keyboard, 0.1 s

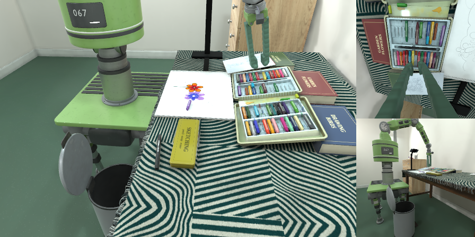R 316 393 927, 27 95 17, -96 28 -4, 18. Camera 1189, -2 59 81, 100 3 0

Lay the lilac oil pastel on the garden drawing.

> a5 s3 i3 e3 z40
